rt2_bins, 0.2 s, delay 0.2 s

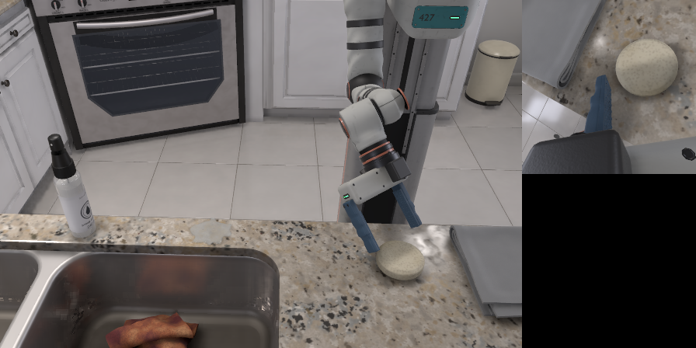R 530 -105 59, 59 46 -66, 60 -80 -2, 96. Camera 1169 -352 650, -79 -3 -61, -4 100 0

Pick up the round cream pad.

0 128 128 128 128 126 128 0
